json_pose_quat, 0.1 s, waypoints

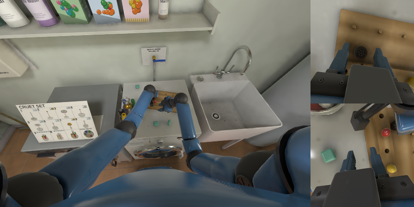R 548 -83 99, 32 45 -83, 94 -25 22, 34. L 705 -39 46, 48 -12 -87, -25 -97 0, 55. Base. Camera 101 -6 813, 56 -5 -83, -8 -100 0
{"right": {"position": [0.548, -0.083, 0.099], "rotation": [0.077, -0.740, -0.608, -0.278], "gripper": 0.034}, "left": {"position": [0.705, -0.039, 0.046], "rotation": [0.030, 0.959, -0.122, 0.255], "gripper": 0.055}, "base": [0.000, 0.000, 0.000]}

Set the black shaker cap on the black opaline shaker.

{"right": {"rotation": [0.081, -0.736, -0.613, -0.275]}, "left": {"position": [0.707, -0.039, 0.036], "rotation": [0.030, 0.959, -0.125, 0.253]}}
